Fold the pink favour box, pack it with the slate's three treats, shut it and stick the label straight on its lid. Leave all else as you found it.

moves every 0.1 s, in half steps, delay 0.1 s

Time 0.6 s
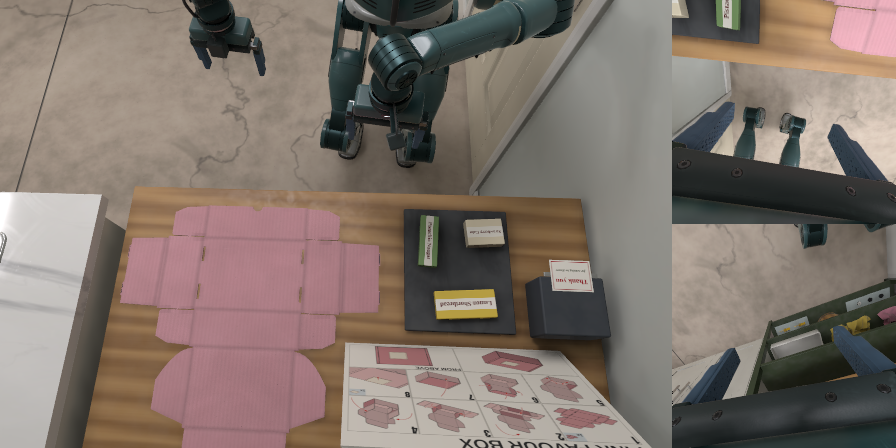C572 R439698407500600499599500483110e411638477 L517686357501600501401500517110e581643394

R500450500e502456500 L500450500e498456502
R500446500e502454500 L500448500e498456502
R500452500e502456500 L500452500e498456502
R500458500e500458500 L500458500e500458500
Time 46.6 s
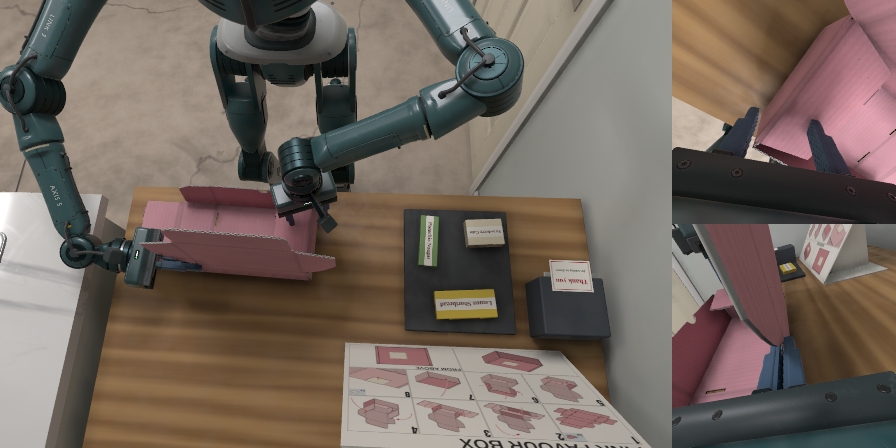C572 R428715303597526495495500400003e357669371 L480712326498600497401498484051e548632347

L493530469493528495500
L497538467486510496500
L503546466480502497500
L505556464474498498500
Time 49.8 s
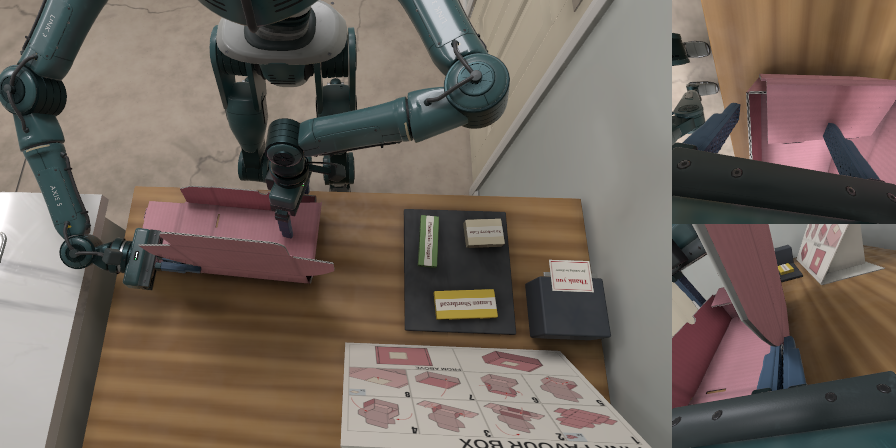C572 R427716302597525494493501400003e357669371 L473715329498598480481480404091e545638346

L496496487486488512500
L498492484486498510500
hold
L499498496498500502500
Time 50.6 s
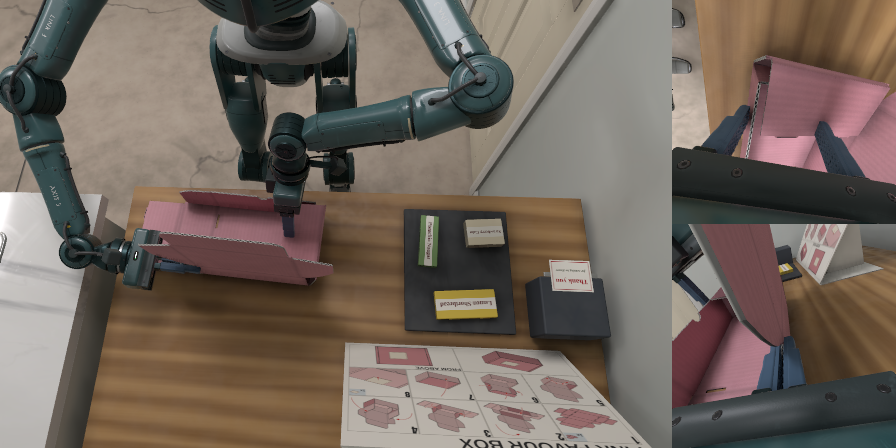C572 R427716302596525493493500400003e357669371 L472714327493595471491470405077e547639347

L490516502517500493500
L494518501518500491500
L498514502513500494500
hold
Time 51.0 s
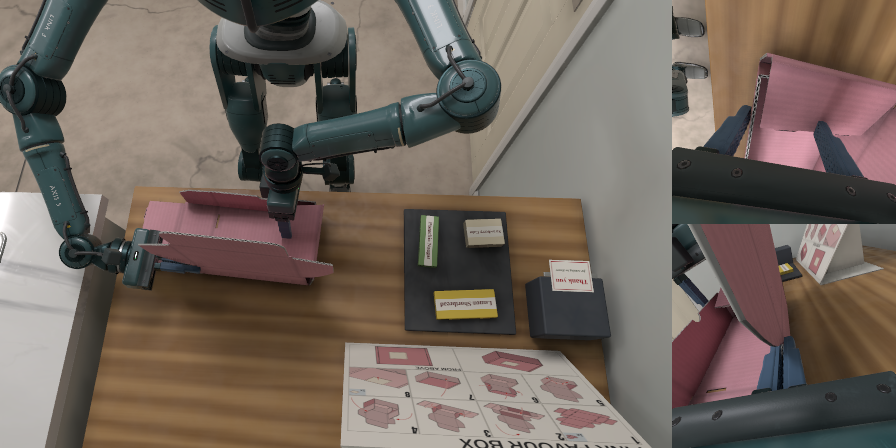C572 R427716302596525493493500400003e357669371 L471717327499598483489483402074e542640345

hold
hold
hold
hold
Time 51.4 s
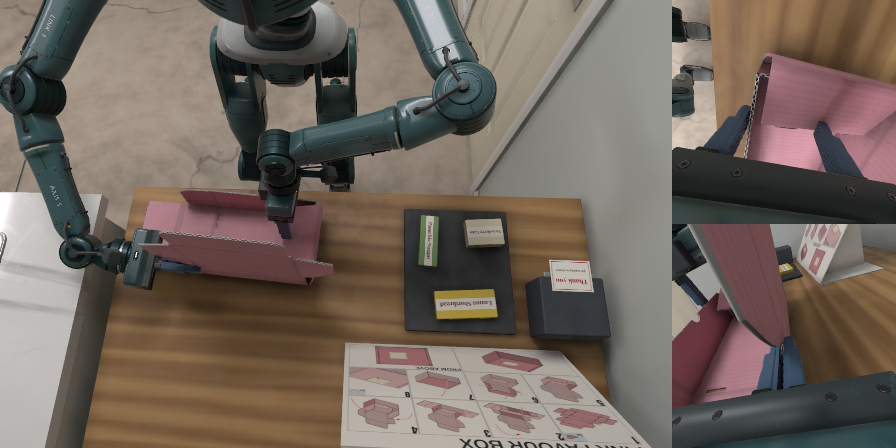C572 R427716302597525493493500400003e357669371 L470717327499599484489484402074e542640345

L506504501502518498506
L514504504507538495513
L521504507509550493500
L525502508509554493517
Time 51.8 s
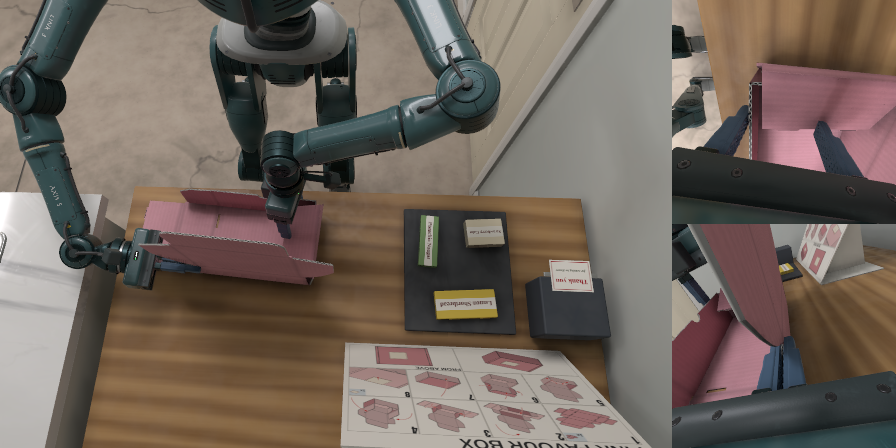C572 R427716302597525494493501400003e357669371 L473717328498599487468487406074e544639346

L527500506509556493500
L528500502509558491516
L528500492507560491500
L522500485507564493500
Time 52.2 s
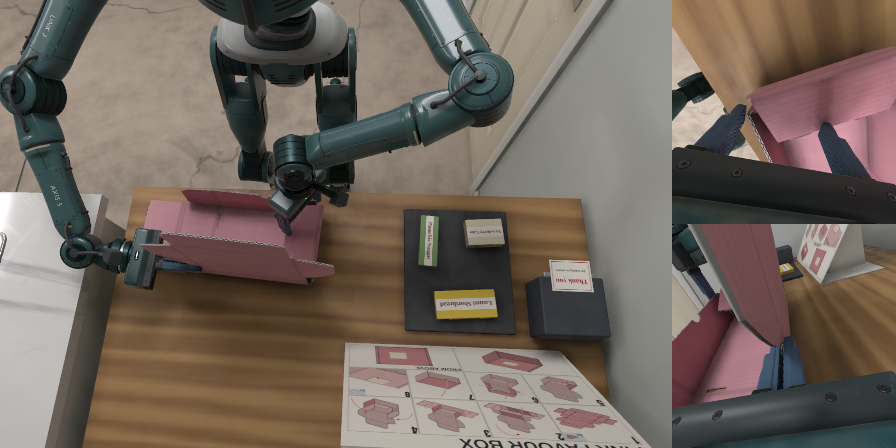C572 R427716302597525494493501400003e357669371 L478717329498600494431495428090e548637347

L519500481507564495495
L515502478507564495484e500492500
L508502473505566495500e492494497
L499502469503566496481e485498494
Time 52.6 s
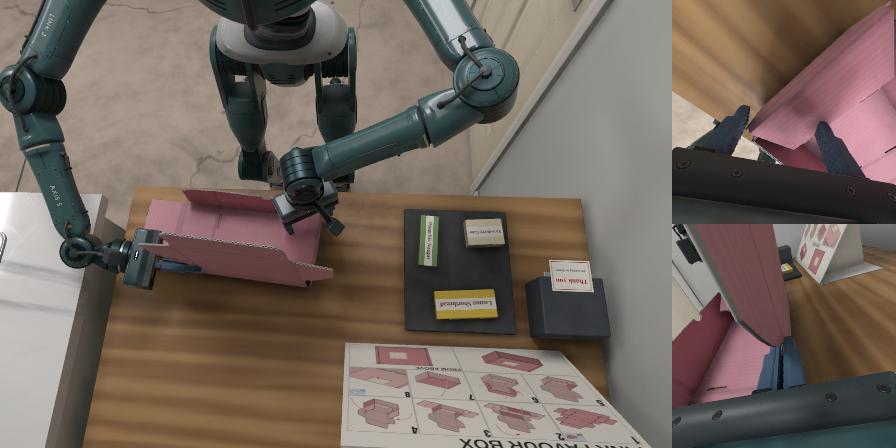C572 R427716302596525493493500400003e357668371 L481716324499600499406499467074e548636347

L491504468500564498500e477498490
L489506466498560498478e475498490
L484506469492542499500e481502493
L481506477490522500500
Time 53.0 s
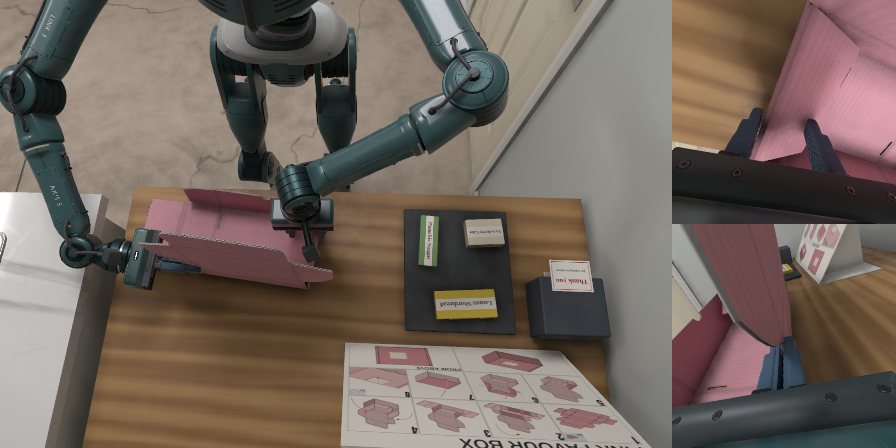C572 R427716302596525493492500400003e356669372 L479717318499600498400500507044e544636346

L486504488492508501500
hold
L494502497
hold
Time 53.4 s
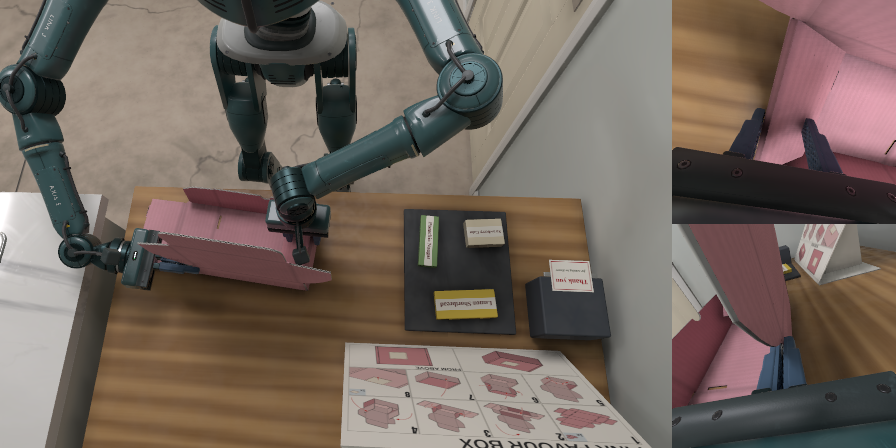C572 R427716302596525492492500400003e356669372 L478718317500600495401500511044e543636345

hold
L499504492496504501500
L502504484490508502497
L503510478486506502500
L501514478483502504500
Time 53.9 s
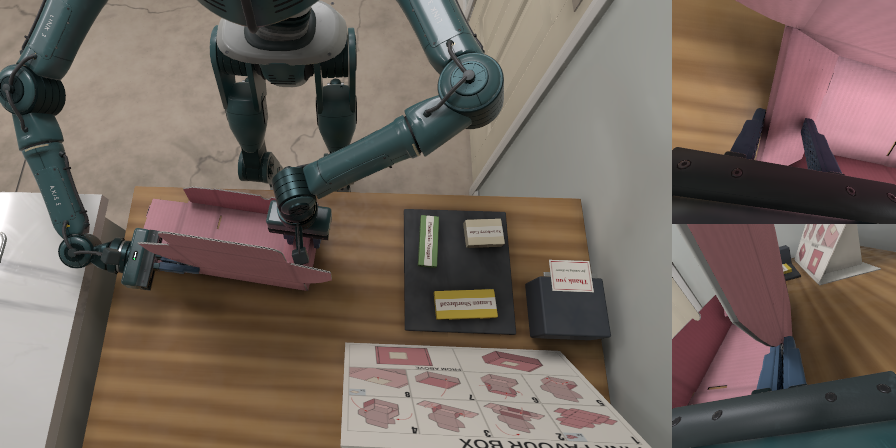C572 R427716302596525492492500400003e356669372 L478718314498599489401500515042e544636346

L501516482486500502500
L500512490
L501508496
hold
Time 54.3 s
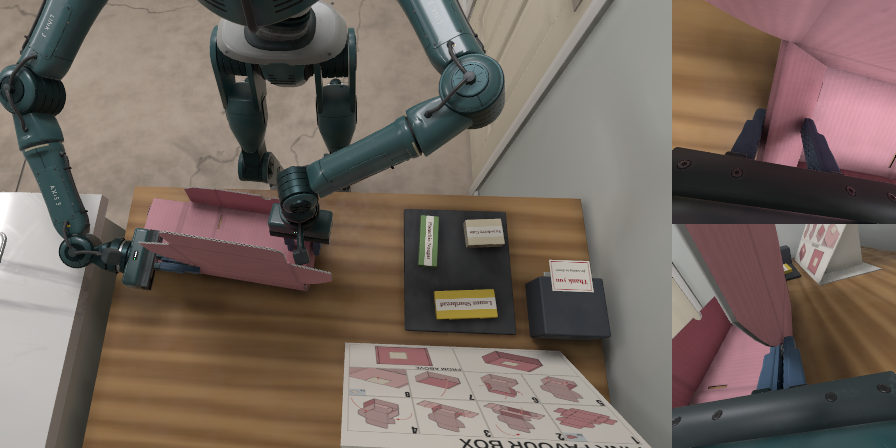C572 R427716302596525493492500400003e356669372 L478720312497599483401500516042e544637346

R500500500500500500500 L500500500500500500500
hold
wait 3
L501502496498500500500
L500508488492500501500
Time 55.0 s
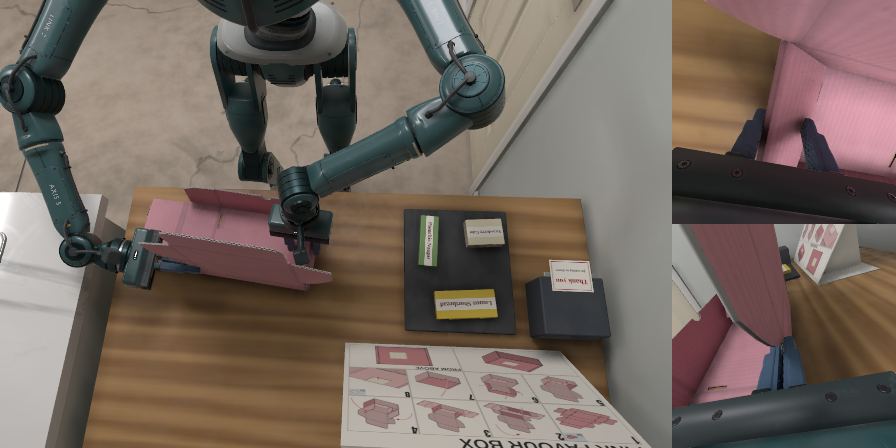C572 R427716302596525492491500400003e356669372 L478720312497599483401500516042e545637346

L499518478484500502500
L500524474479498503500
L500526476479498503500
L499530478482498501500
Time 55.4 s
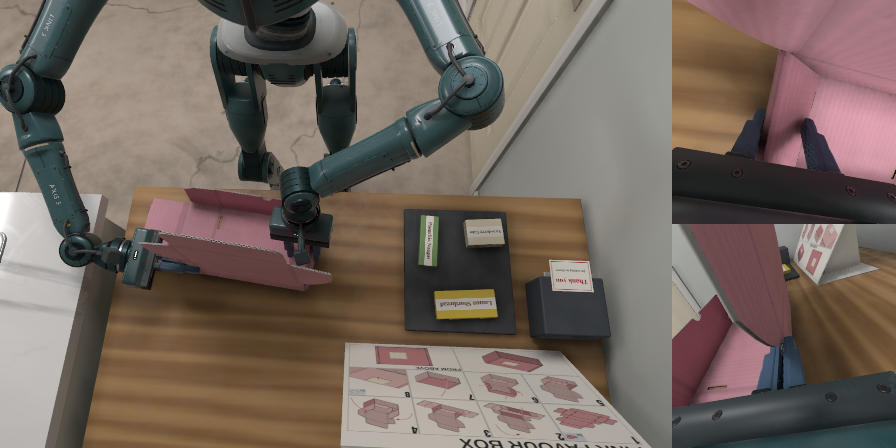C572 R427716302596525491491500400003e356669372 L477722308495596472401499516042e545639346

L501532482484500500485
L508526487488500500500
L515518492494498499490
L519516493499498496490
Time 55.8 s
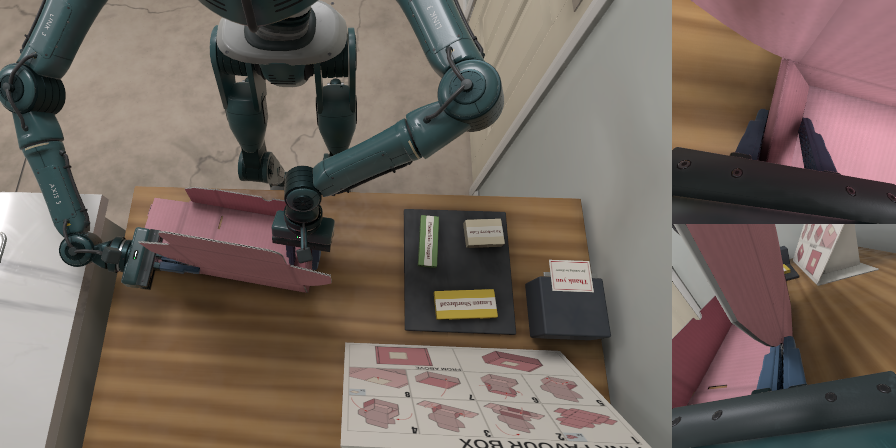C572 R427716302596525491491500400003e356669372 L478725305492593463401499517033e546641347

L523514493501498496490
L521512493501498496490
L517510495501496496490
L513510496499496496490
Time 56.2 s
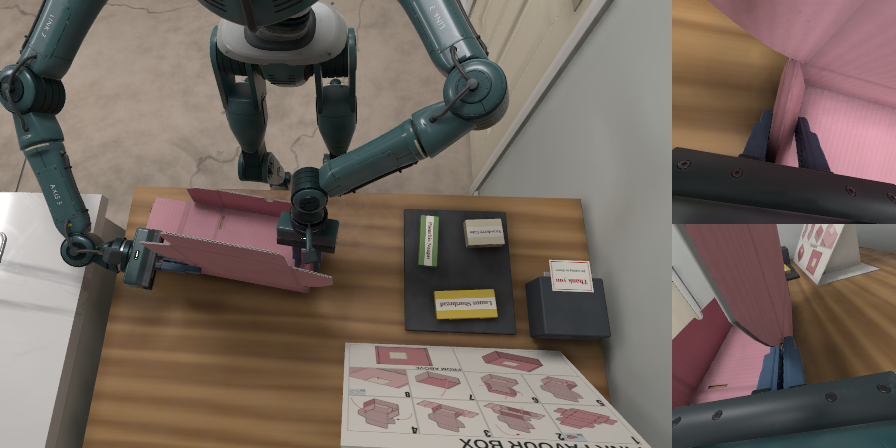C572 R428716302596525491491500400003e356670372 L480725305492593463401498517025e547641347

L510510498499498496490
L509508497499498496490
L507508497501498496490
L506508499501498496490
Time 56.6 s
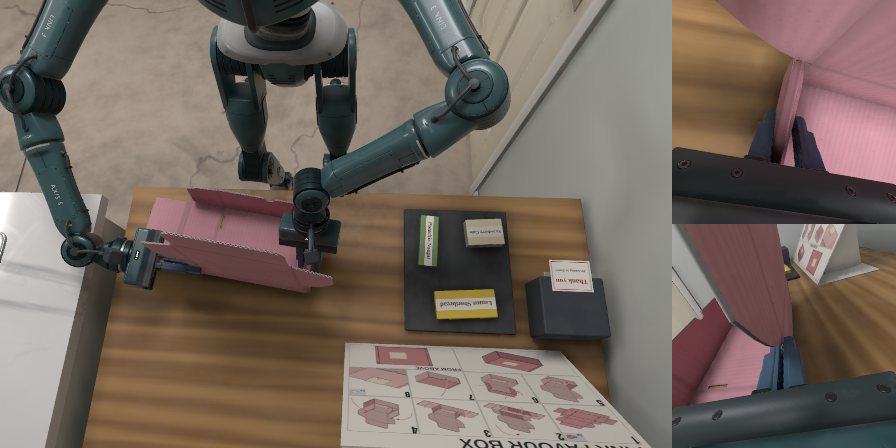C572 R428716302596525491491500400003e356670372 L480726304492593463401498517020e548641347

L504508499499498496490
L504506499499498496491
L504506499501498496492
L504506499501496496492
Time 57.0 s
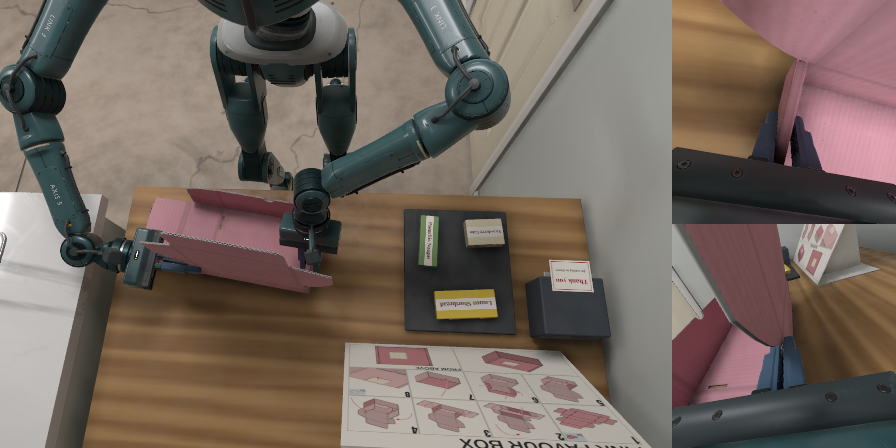C572 R427716302596525491491500400003e356670372 L480726304492593463401499517015e548641347

L502506500501496496493
L500504500498498498495
L500504500498498498495
L500500498
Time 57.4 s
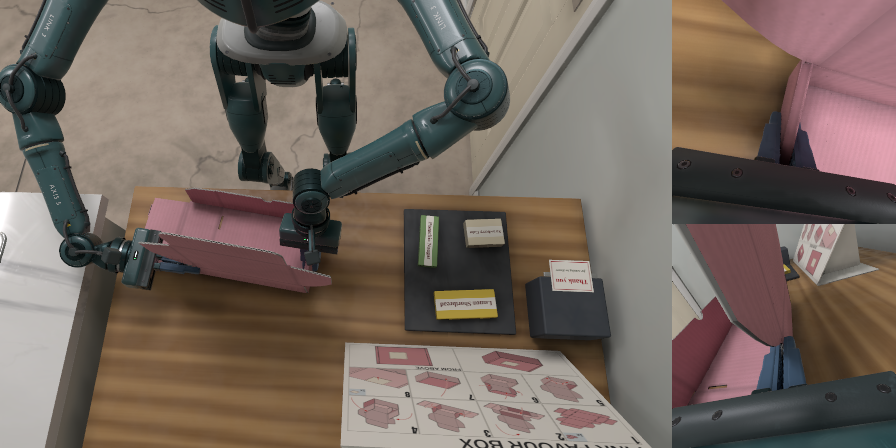C572 R427716302596525491491500400003e356669372 L481726304494593463401500517008e547641347

L500496498
L500494498
L500496498500498500500
R500502502
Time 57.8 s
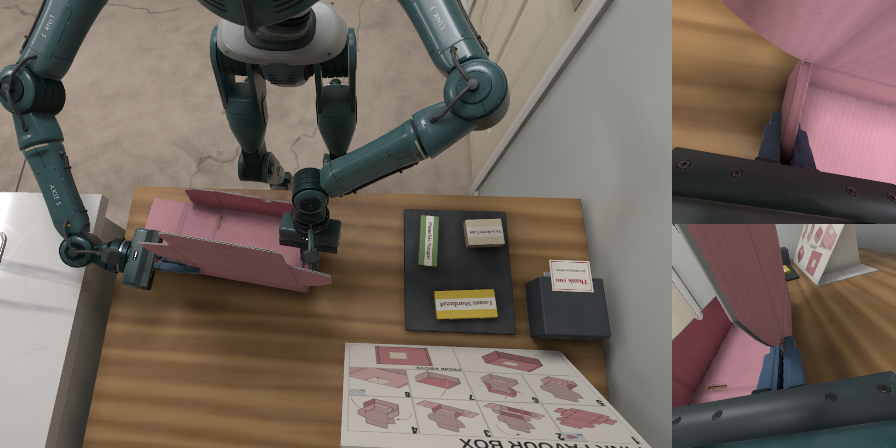C572 R427715302597525491491500400003e356670372 L481726305494593463401501517008e547640347

hold
hold
L499504494496498501509
L497510491490500502500
L498516490488500502500
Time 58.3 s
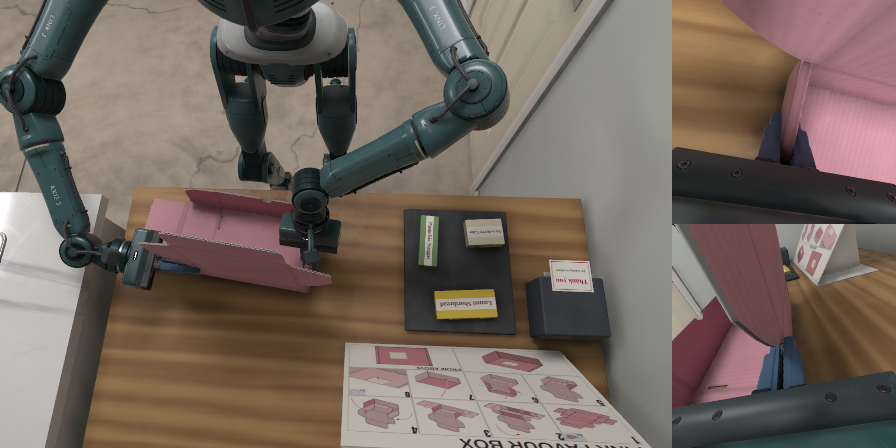C572 R427716302596525491491500400003e356669372 L481726304494592462401500517009e547641347

L499520492492500501509
L501522496
L500522498
L500526498
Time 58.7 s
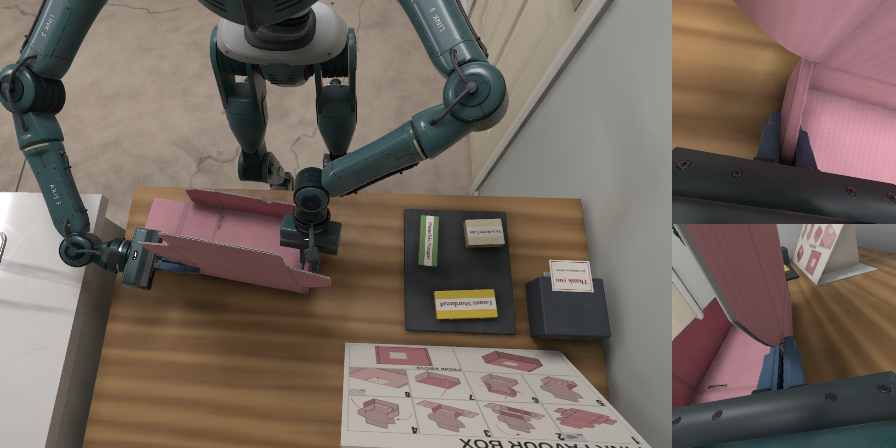C572 R427716302596525491491500400003e356669372 L480728303493590457402500517010e547643347

L500528498
L500528498
L500526498
L500518498
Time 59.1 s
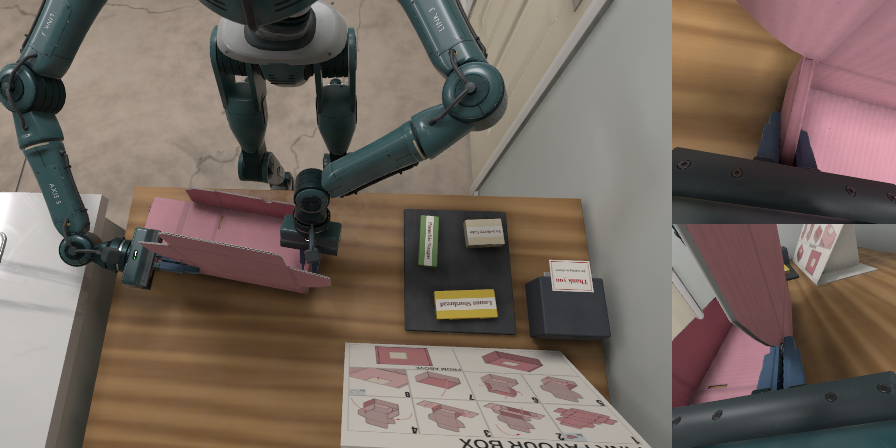C572 R427716302596525491491500400003e356670372 L480728303493590458402500517010e547643347

L500510498
L500508498
hold
hold
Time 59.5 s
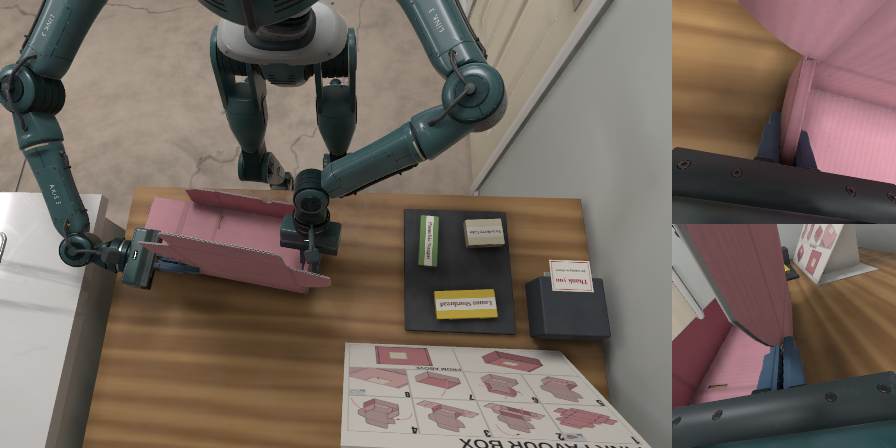C572 R427716302596525491491500400003e356670372 L480728303493590458401500517009e547643347

R502500500500496500521 L500508498496500499490
hold
hold
hold
hold
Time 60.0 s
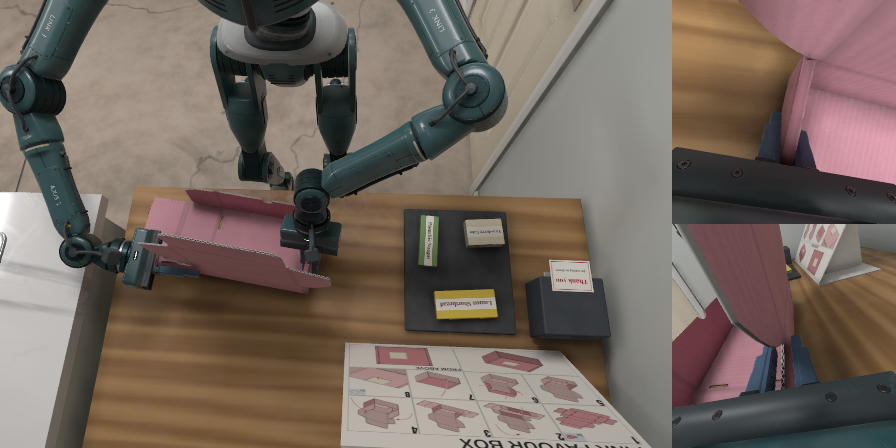C572 R427716302597525493492500400024e356669372 L480728303493590458402500518008e547643347

hold
R478496501 L510508500
R439486505 L532508503498494500500
R425474517500500510500 L549508508498492500500
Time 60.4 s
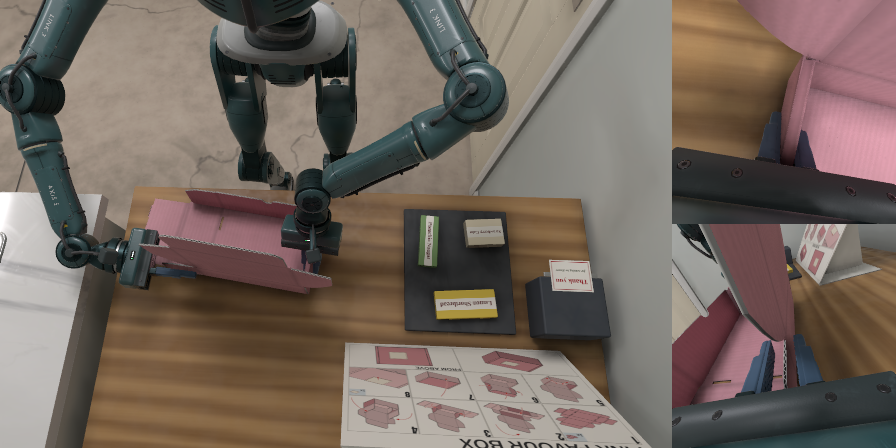C572 R421714302597525493493500400024e354668373 L483728303494590458401500516008e549643348

R446468536500500524500 L557508511498492500500
R486464552500498538495 L555508512498492500500
R519466562500498551500 L555508512498492500500
R542468567499498559497 L555508510498494500500
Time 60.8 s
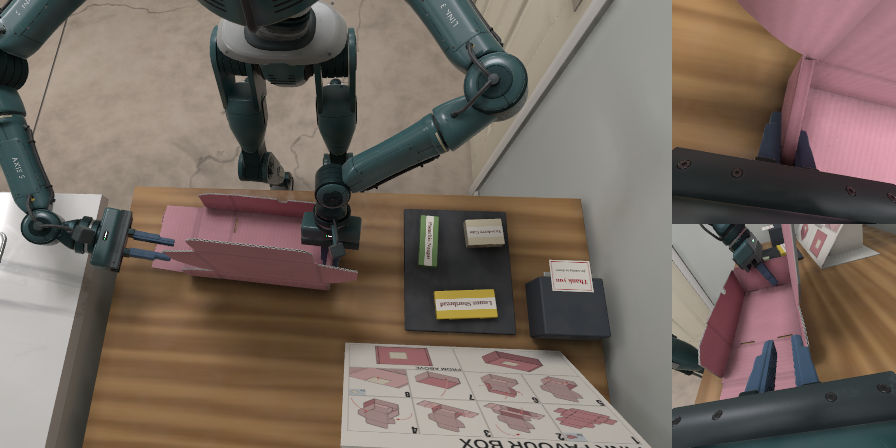C572 R416708312587549493494498400019e341655381 L493728306496590457400500509008e557642352

R550470572501498563500 L557508511498494500500
R551478577501498563500 L557508511496494499500e535496524
R549494574501500563500 L555508510496492499500
R549512574500502565500 L545508509498494500500
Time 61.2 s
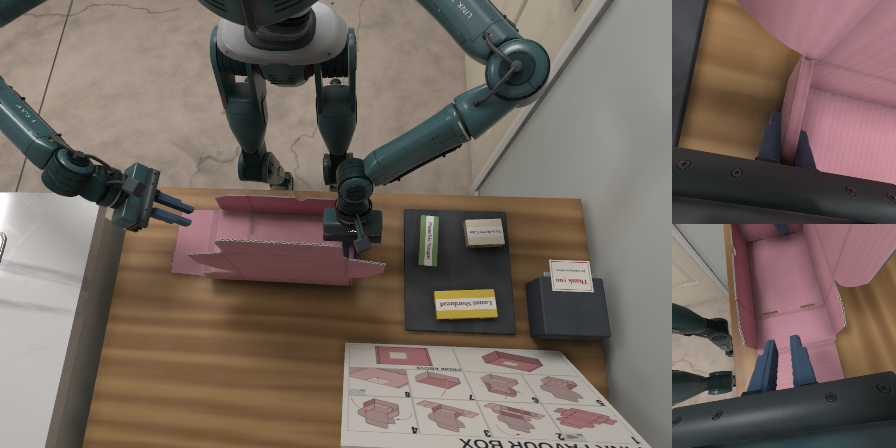C572 R425703328556582492496493400016e339637378 L504728308499590457400500503008e564640357

R546526572500504565500e567436419 L528508504
R542536569500506565500 L512508502
R540540567498508566500
R534532556498506554500
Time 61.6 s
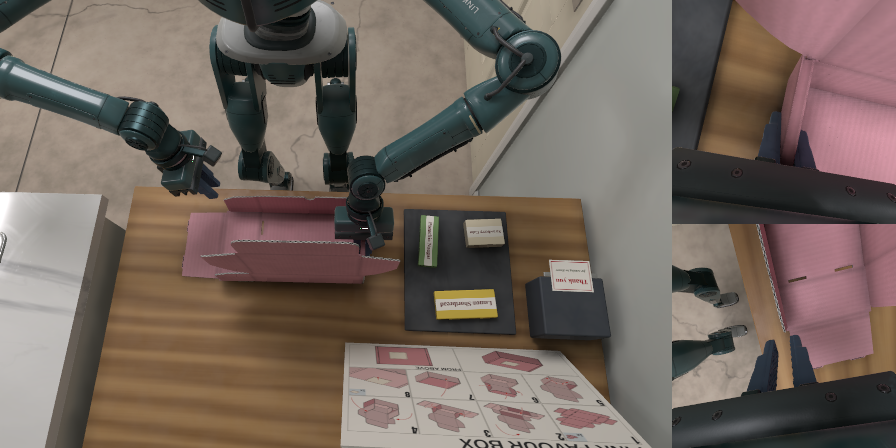C572 R434710342512599489497489401016e359626359 L507728309499590457400500502008e567640359

R520514527498504528500
hold
R498502500
hold
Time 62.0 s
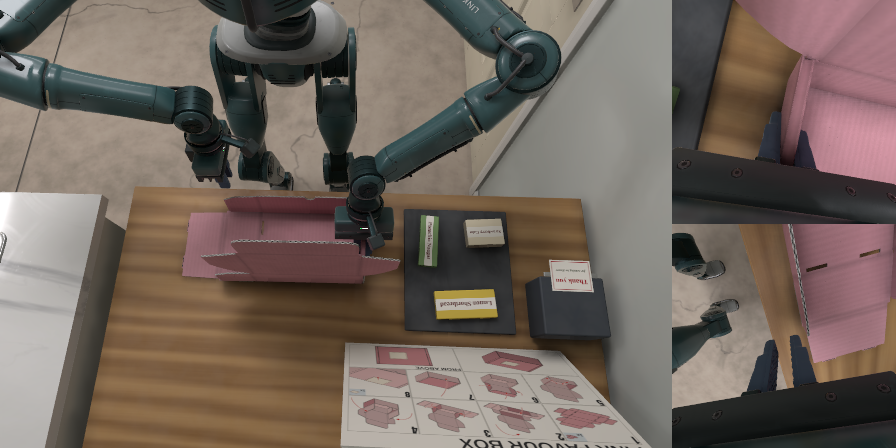C572 R436711346500599487497487401016e368626354 L507728309499590457400500502008e567640359

R506514499502500500500
R513542496506498501500
R514556486506496499500
R509546469
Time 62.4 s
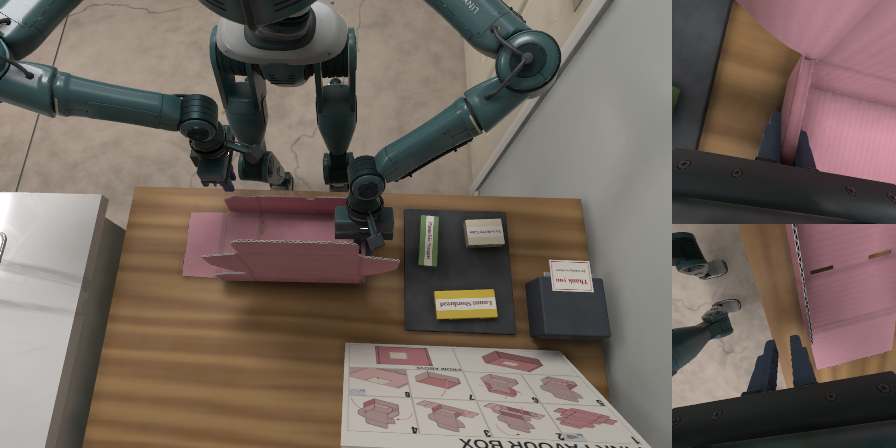C572 R438718345499600490498490401016e371631352 L508728309499590457400500502008e567640359

R505524456502498498508
R505510454
R509508457502500500521
R511510465504502501500e522502491
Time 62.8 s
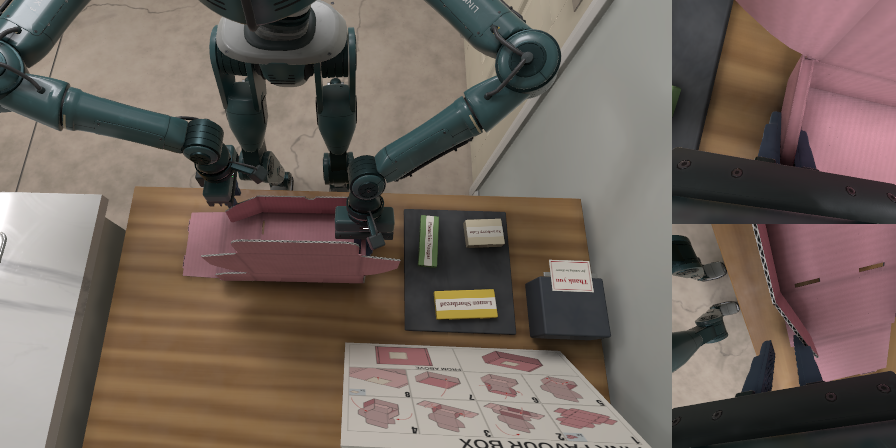C572 R440720336501600491499491400032e373632351 L508728309500590457400500502008e566640359

R518512472506502501518
R530512476
R545508483506500501508
R554504490506500501500
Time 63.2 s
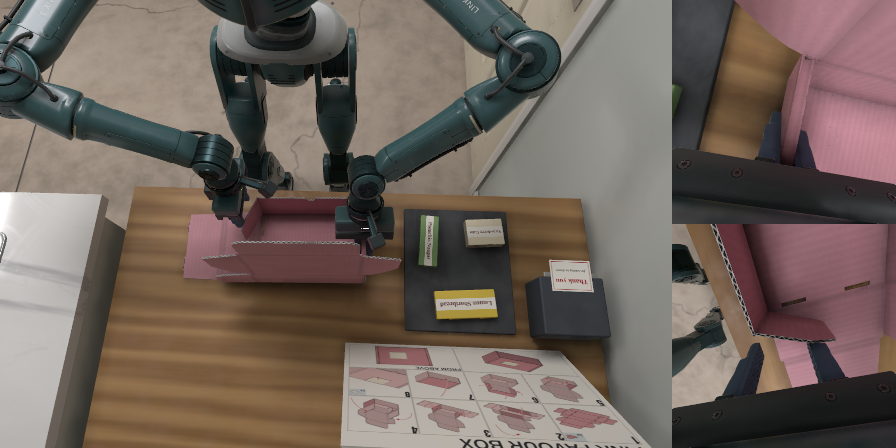C572 R446722332500600494498494400054e380634349 L508728309500590457400501501008e567640359

R557500495506500499490
R558498503506500499500
R549498508506500499481
R537500510504500499500
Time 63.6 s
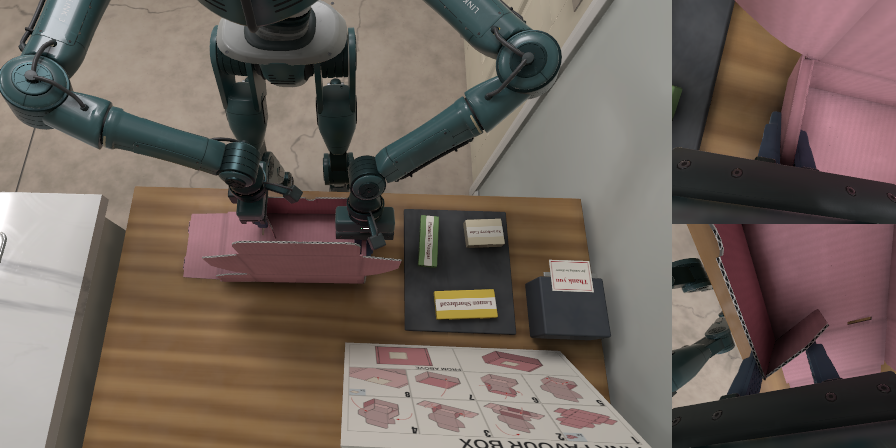C572 R457722332500600498498498400036e390636347 L508728309499590457400500502008e567640359

R523504510504500501480
R515506510504500501500
R509504507
R504502503502500498492
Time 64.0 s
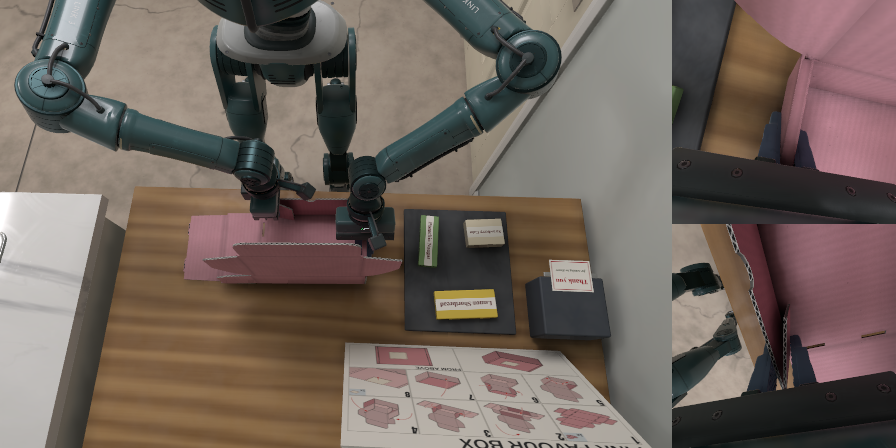C572 R461722335500600500499500400016e393637346 L508728309500590457400501502008e567640359

R500502500502500498492
R500502500502500500494
R500500502502500500495
hold
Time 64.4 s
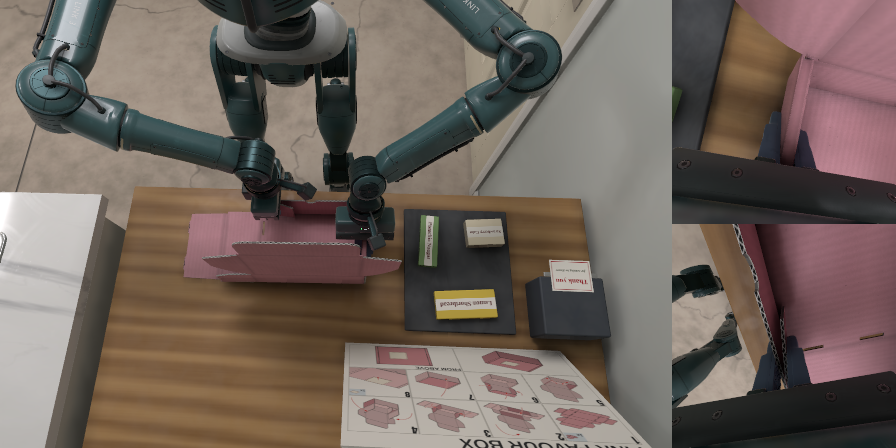C572 R461723335500600500498500400009e393637346 L508728309499590457400501502008e567640359

hold
L498514502496500501509
L498518500
L500522500498500500500
